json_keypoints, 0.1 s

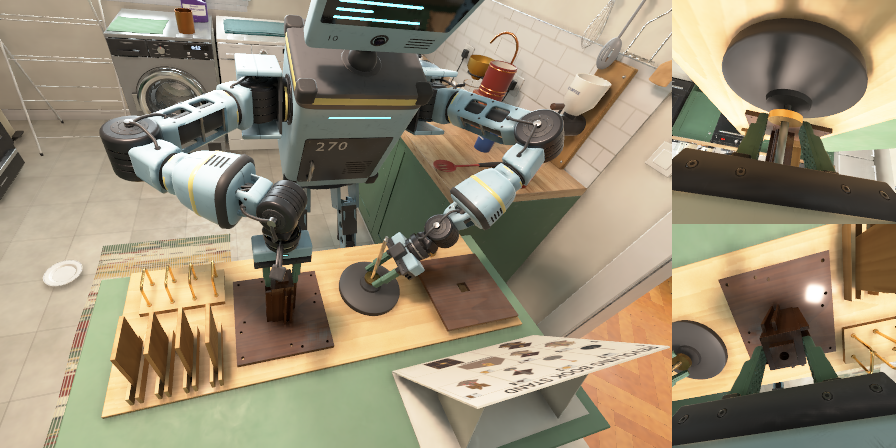R 473 -246 167, 0 0 -100, 0 -100 0, 48. L 437 5 71, 1 -72 -70, 100 2 0, 41. Base. Camera 880 -309 749, -66 27 -70, 25 96 13
{"right": {"points": [472.6, -245.8, 287.1, 472.7, -212.0, 167.1, 472.9, -279.7, 167.1]}, "left": {"points": [435.4, 91.5, 154.3, 467.6, 6.2, 70.5, 406.7, 4.7, 70.8]}, "base": [0.0, 0.0, 0.000]}

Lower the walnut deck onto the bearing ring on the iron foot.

{"right": {"points": [471.3, -245.5, 284.1, 471.3, -217.6, 164.1, 471.5, -273.3, 164.1]}, "left": {"points": [435.2, 91.5, 140.3, 461.9, 6.1, 56.6, 412.4, 4.8, 56.8]}, "base": [-0.1, 0.0, 0.000]}
